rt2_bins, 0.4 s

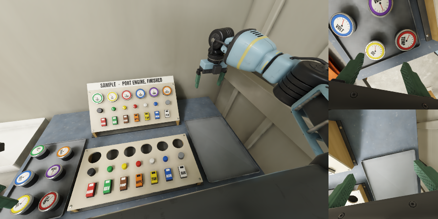R 605 -342 1090, 1 0 -100, -1 -100 0, 110. L 293 426 998, -1 -2 -100, -62 -79 2, 70. Base. Head -11 44. Camera 117 -16 1430, 71 -14 -69, -20 -98 0

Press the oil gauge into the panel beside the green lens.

0 128 128 128 128 128 128 0 129 141 88 128 128 105 93 128 128 128 128 128
